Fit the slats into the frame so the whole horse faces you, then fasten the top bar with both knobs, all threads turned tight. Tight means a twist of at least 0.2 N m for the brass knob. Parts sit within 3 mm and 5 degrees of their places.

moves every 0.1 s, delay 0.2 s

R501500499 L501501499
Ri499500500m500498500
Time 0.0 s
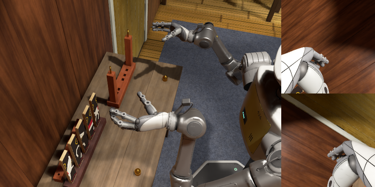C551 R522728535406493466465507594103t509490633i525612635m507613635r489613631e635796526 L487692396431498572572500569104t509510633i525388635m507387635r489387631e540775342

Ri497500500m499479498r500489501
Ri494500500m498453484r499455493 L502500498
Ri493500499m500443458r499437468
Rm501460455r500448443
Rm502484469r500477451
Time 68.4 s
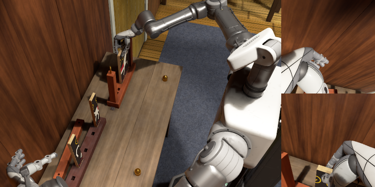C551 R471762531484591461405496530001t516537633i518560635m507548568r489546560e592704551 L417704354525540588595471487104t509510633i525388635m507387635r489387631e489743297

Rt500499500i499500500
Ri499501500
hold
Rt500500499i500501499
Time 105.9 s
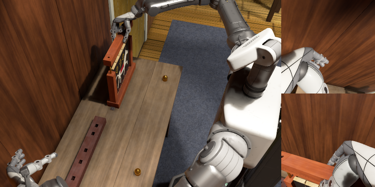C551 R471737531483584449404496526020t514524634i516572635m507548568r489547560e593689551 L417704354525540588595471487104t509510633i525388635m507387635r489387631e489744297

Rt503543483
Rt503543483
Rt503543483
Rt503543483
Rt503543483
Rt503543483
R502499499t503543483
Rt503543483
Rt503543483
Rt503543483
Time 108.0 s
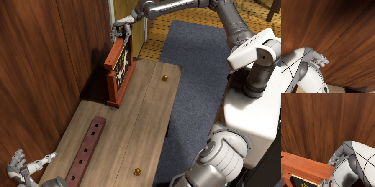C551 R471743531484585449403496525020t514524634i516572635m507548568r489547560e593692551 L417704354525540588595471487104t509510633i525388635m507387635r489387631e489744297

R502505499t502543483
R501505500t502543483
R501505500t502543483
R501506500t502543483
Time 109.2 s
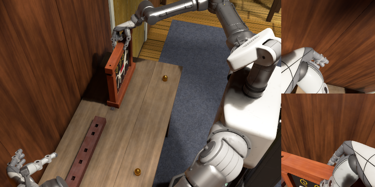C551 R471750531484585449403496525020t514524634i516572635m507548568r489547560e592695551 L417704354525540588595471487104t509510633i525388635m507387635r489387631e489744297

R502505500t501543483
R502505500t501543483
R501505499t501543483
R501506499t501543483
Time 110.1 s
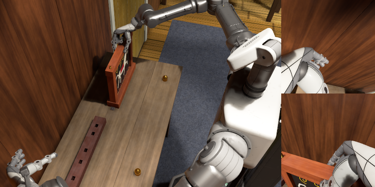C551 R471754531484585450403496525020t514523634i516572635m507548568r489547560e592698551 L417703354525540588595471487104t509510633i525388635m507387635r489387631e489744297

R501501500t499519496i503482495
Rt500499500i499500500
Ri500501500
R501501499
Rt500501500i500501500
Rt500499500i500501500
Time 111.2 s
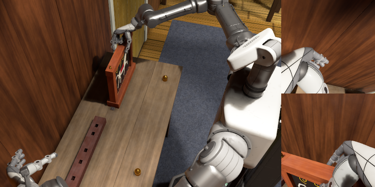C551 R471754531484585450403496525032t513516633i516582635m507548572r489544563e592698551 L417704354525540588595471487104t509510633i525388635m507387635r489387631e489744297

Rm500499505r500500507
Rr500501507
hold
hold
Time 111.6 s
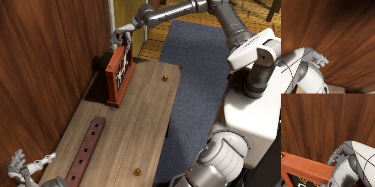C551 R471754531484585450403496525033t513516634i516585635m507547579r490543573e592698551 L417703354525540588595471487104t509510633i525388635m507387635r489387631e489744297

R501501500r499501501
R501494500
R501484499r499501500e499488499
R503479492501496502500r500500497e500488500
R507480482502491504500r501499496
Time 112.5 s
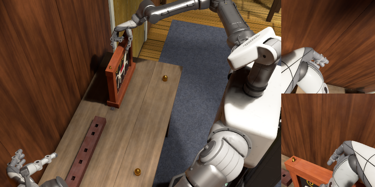C551 R473746525485585450401490514033t513516634i516585635m507547580r489543572e594694551 L417704354525540588595471486104t509510633i525388635m507387635r489387631e489743297

R512508465503483509500
R513508465503483509500
R512508465503483509500
R512508466503483509500
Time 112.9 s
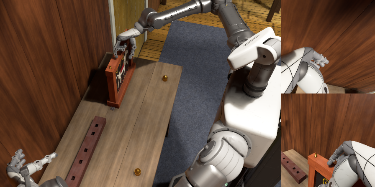C551 R478749510485586451403477489033t513516634i516585635m507547580r489543572e596698552 L417704354525540588595471487104t509510633i525388635m507387635r489387631e489743297

R512508466503483509500e494514499
R512508465504483509500
R511507466504483508500
R512507465503483508500
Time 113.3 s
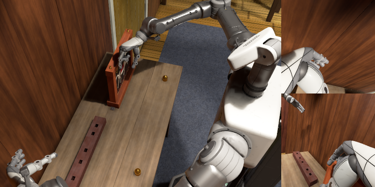C551 R483752496486587452413466465033t513516634i516585635m507547580r489543572e595704552 L417704354525540588595471487104t509510633i525388635m507387635r489387631e489743297

R512508466503483509500
R512509466503483509500
R511511467503483509500
R510511467503484509500
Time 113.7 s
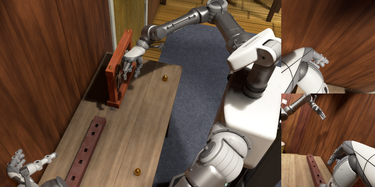C551 R487755481486587454429458443033t513516634i516585635m507547580r489543572e592712551 L417703354525540588595471487104t509510633i525388635m507387635r489387631e489744297

R509513467504484509500
R508513467504483509500e480517492
R508514467504483509500e478516491
R507516468504483509500e478517490
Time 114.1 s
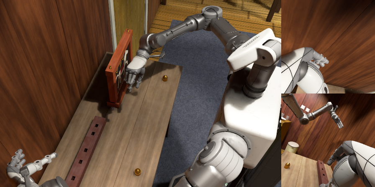C551 R491759468485588455451454426033t513516634i516585635m507547580r489543572e587720548 L417704354525540588595471487104t509510633i525388635m507387635r489387631e489744297

R506517469503483508500
R505518470503483508500
R505520470504483509500
R504521470504484509500
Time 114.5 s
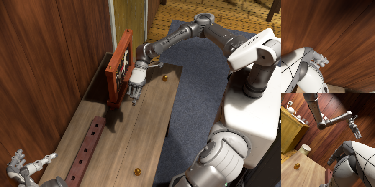C551 R494766454485589456477454414033t513516634i516585635m507547580r489543572e578728544 L417704354525540588595471487104t509510633i525388635m507387635r489387631e489743297

R504521471504484509500
R503521471504484509500
R503522471504483509500e474512481
R503522471503483509500e474511480
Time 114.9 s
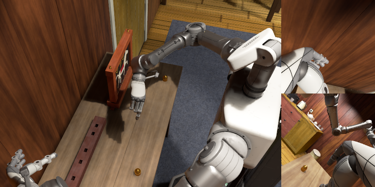C551 R495774441484589457505457410033t513516634i516585635m507547580r489543572e569736537 L417704354525540588595471487104t509510633i525388635m507387635r489387631e489743297

R503522471503484509500
R504522471504484509500
R504521471504483509500
R503521472504483510500
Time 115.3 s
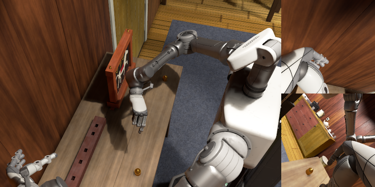C551 R496784429483589457532464412033t513516634i516585635m507547580r489543572e559742529 L417704354525540588595471487104t509510633i525388635m507387635r489387631e489743297

R503522471504484510500
R503522472504484509500
R504522471504484509500
R503521471504484509500
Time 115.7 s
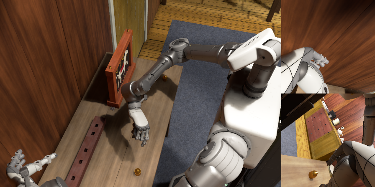C551 R497793417481589458557475422033t513516634i516585635m507547580r489543572e549747518 L417704354525540588595471487104t509510633i525388635m507387635r489387631e489743297

R503521472504484509500e477501472
R503520474504485509500
R503520480503488507500
R502519488502492504500
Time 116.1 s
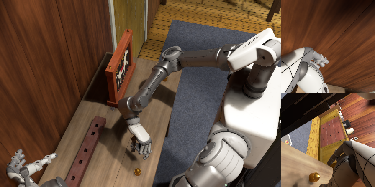C551 R497802404480588458577487437033t513516634i516585635m507547580r489543572e540750506 L417704354525540588595471487104t509510633i525388635m507387635r489387631e489743297

R502514495
R502506499500499501500
hold
hold
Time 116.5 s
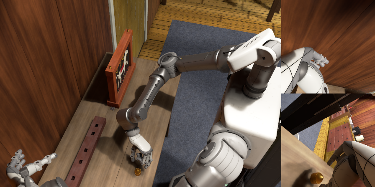C551 R498809398480588458585494447033t513516634i516585635m507547580r489543572e536752498 L417704354525540588595471487104t509510633i525388635m507387635r489387631e489743297

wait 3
R501500501
hold
R501501501
hold
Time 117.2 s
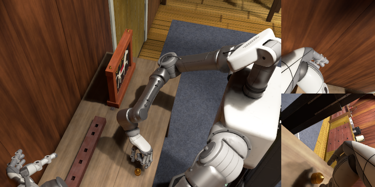C551 R498809398479588458585495447033t513516634i516585635m507547580r489543572e536752498 L417704354525540588595471487104t509510633i525388635m507387635r489387631e489743297

hold
R499507497
R497515494500501500500
R497519491
R497520491
R497519492
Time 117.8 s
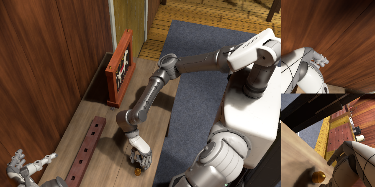C551 R497812397479588458585495447033t513516634i516585635m507547580r489543571e536753496 L417704354525540588595471487104t509510633i525388635m507387635r489387631e489743297

R497516493
R499509496
hold
R501501501
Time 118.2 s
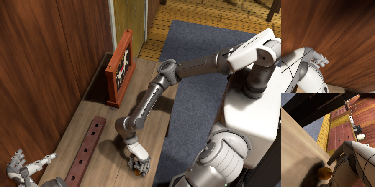C551 R495820393479588458584494447033t513516634i516585635m507547580r489543571e536757491 L417704354525540588595471487104t509510633i525388635m507387635r489387631e489743297

Ri500498500
Rt500504500i500495500
Ri500495500
Ri500495500
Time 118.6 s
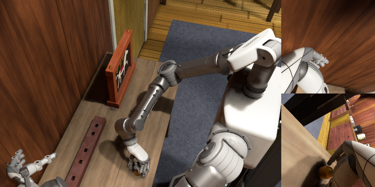C551 R495821393479588458584495446033t513516634i516584635m507547580r489543571e536757490 L417704354525540588595471487104t509510633i525388635m507387635r489387631e489743297

Rt500503500i500495500
Ri500495500
Rt500503501i500495500
Rt500503501i500495500
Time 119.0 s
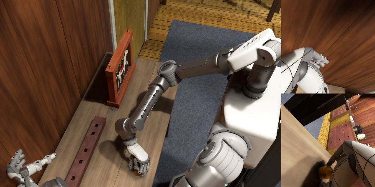C551 R495821393479588458584495446026t514520634i516578635m507547580r489543571e536757490 L417704354525540588595471487104t509510633i525388635m507387635r489387631e489743297

Rt501504500i500495500
Rt501506500i500499500
Rt501506500
Rt501505500
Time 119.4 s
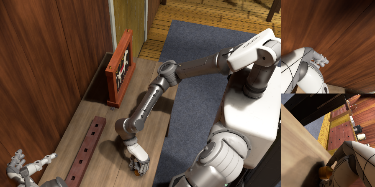C551 R495821393479588458584495446020t514524634i516573636m507547580r489543571e536757490 L417704354525540588595471487104t509510633i525388635m507387635r489387631e489743297

Rt500501500i500497500
Rt501510497i502488497m500500499r500500498
Rt502519494i503479493m500500497r500500497
Rt503526492i504475491m500500496r500500497
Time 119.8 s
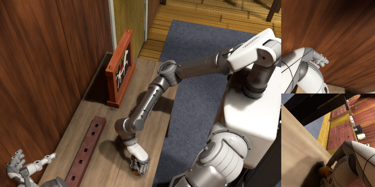C551 R495821393479588458584495446015t515528635i516573636m507547580r489543571e536757490 L417704354525540588595471487104t509510633i525388635m507387635r489387631e489743297

Rt502525492r500500497
Rt502525492m500500497r500500497
Rt502525492m500500497r500500497
Rt502525492m500500497r500500497
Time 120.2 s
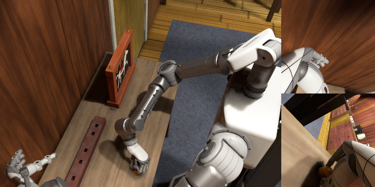C551 R495821393479588458584495446012t515529634i518570635m507547576r489543567e536757490 L417704354525540588595471487104t509510633i525388635m507387635r489387631e489743297

Rt503525492m500500497r500501497
R501499500t503525492m500500497r500501497
R501490500t503525492m500500497r500501497
R501480502500501501500t503525492m500501497
R498472512500506501500t503525492r500501499e499485520
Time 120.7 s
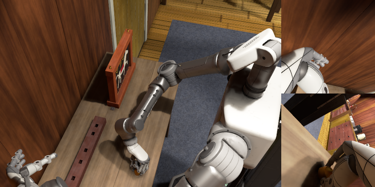C551 R495821393479588458584495446012t515529634i518570635m507547571r489544563e536757490 L417704354525540588595471487104t509510633i525388635m507387635r489387631e489743297

R495469523500511500500t503525492r499502499e505483530
R492469532499515500500t503525492m500501499e511484536
R491470535499518500500t503525492
R490471536500519500500t504525492
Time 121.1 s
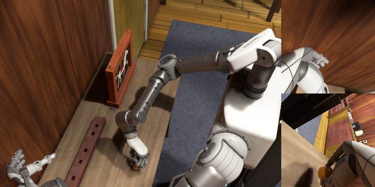C551 R494810398475588460580496440013t515529634i518570635m507548568r489546561e536752498 L417704354525540588595471486104t509510633i525388635m507387635r489387631e489743297

R491471536500519500500
R491471537500519500500
R490471537499519500500
R490471537499519500500
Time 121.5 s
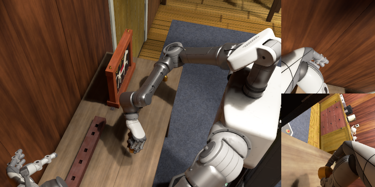C551 R489797413465588469560495420013t515529634i518570635m507549568r488547560e544746514 L417704354525540588595471486104t509510633i525388635m507387635r489387631e489743297

R490471537500519500500
R490471537500519500500
R490471537500518500500
R490471536500518501500
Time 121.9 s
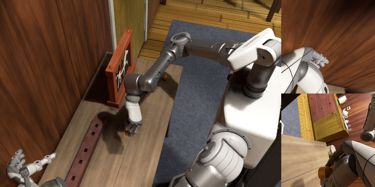C551 R483785429458588479536495407013t515529634i518570635m507549568r488547560e553741525 L417704354525540588595471486104t509510633i525388635m507387635r489387631e489743297

R489471536500519501500
R489471536500519500500
R489471537500519500500
R489470537500519500500
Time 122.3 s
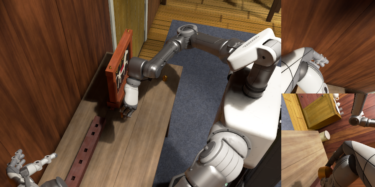C551 R478772445454588491509495401013t515529634i518570635m507549568r488547560e560735534 L417704354525540588595471486104t509510633i525388635m507387635r489387631e489743297

R490471536501519500500
R489471537501519501500
R489471536500519501500
R489471537500519500500
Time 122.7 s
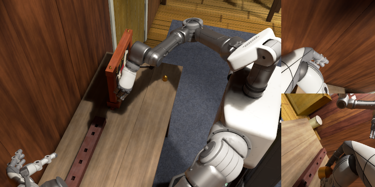C551 R473759461454589504481495402013t515529634i518570635m507549568r488547560e565728539 L417704354525540588595471486104t509510633i525388635m507387635r489387631e489743297

R489471536500519500500
R489471536501519500500
R489471535501519501500t506526492i502477492
R490475532501517501500
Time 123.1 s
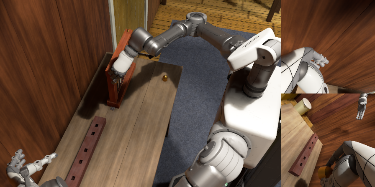C551 R468747477457589516455495411013t515529634i518570635m507549568r488547560e568722542 L417704354525540588595471487104t509510633i525388635m507387635r489387631e489743297

R492481528500515501500t506525492
R494491520500511500500
R497500513501507500500
R499506507501503500500
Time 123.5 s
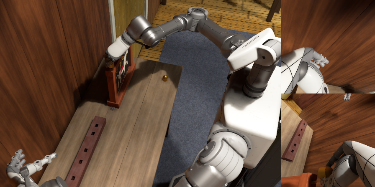C551 R463737491462588527435495425013t515530634i517571635m507549567r488547560e568717543 L417704354525540588595471487104t509510633i525388635m507387635r489387631e489743297

R500508504500502500500t506525492
R501509502t506525492
R501510501500501501500t506525492
R501510501t506525492
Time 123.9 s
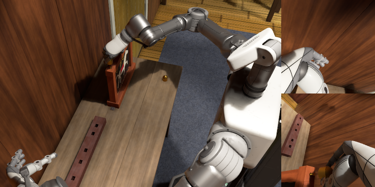C551 R462738495464588530429495429013t515530634i517571635m507549567r488547560e568718543 L417704354525540588595471487104t509510633i525388635m507387635r489387631e489743297

R501509500t506525492
R502505500t506525492
R502502500t506525492
Rt506525492
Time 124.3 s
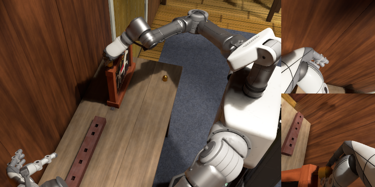C551 R462742495464588530429495430013t515530634i517571635m507549567r488547560e569720543 L417704354525540588595471487104t509510633i525388635m507387635r489387631e489743297

Rt506525492
Rt506525492
R501501500t506525492
R501503499t506525492
R502505499t506525492
R502505499t506525492
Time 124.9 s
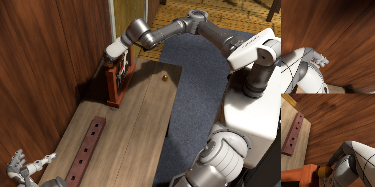C551 R462742495464588530429495430013t515530634i517571635m507549567r488547560e569721543 L417704354525540588595471487104t509510633i525388635m507387635r489387631e489743297

R502505500t506525492
R502505500t506525492
R501506500t506525492
R501506500t506525492
